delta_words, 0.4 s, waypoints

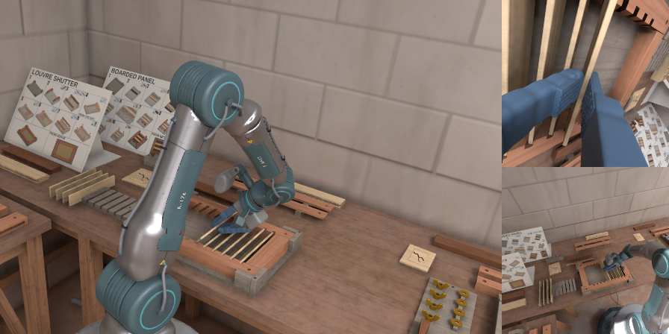R -20 700 1127, -58 74 34, -64 -67 37, 5. Base. Camera 761, 4 42 91, 99 -10 0

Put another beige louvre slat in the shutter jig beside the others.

R right 1 away 1 tipaway 0 open 15 B500500500
